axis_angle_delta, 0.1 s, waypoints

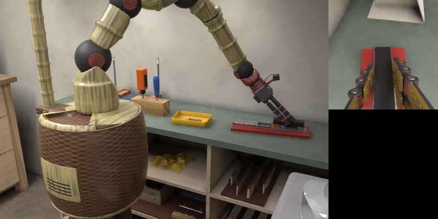R 565 -582 886, 13 -70 -71, -98 -20 1, 32. Base. Camera -848 -811 1398, 81 48 -33, 50 -86 -2

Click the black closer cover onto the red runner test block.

position: 0.0 0.0 -0.9; rotation: 0.74 -0.67 0.08 0.4; gripper: 0.1
base: 0.0 0.0 0.0
